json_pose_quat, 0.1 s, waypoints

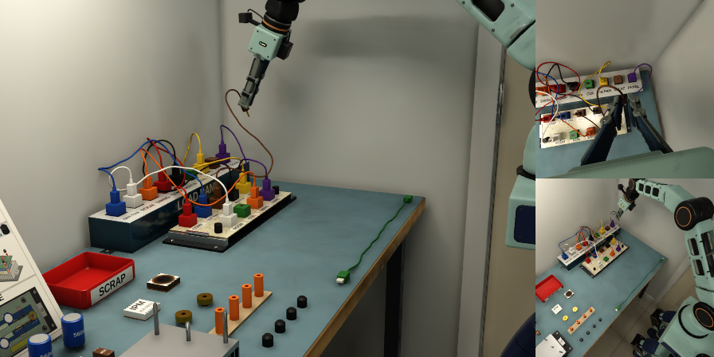R 733 -252 240, 44 -8 -90, 9 -99 13, 13. Base. Camera 20 1166 479, 41 -87 -27, -91 -42 -1
{"arm": {"position": [0.733, -0.252, 0.240], "rotation": [0.055, 0.972, 0.058, 0.221], "gripper": 0.013}, "base": [0.000, 0.000, 0.000]}

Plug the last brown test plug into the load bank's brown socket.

{"arm": {"position": [0.805, -0.240, 0.170], "rotation": [0.001, 0.932, 0.007, 0.363], "gripper": 0.000}, "base": [0.001, -0.001, 0.000]}
